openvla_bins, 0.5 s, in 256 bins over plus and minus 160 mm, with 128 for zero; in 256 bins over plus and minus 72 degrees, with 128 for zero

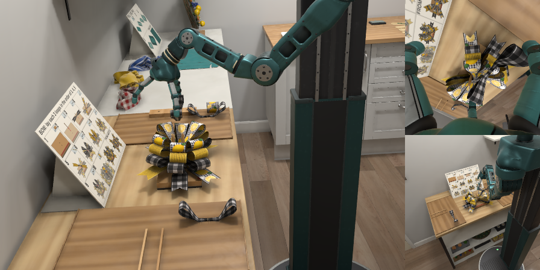R -133 -103 1586, -10 90 42, 100 9 5, 148, tips 0 -95 144, 84 49 144, -85 49 144. Base. Camera 1633, -7 -90 -42

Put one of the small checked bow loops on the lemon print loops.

128 128 128 128 128 128 255 128 128 128 128 128 128 128 128 128 145 128 128
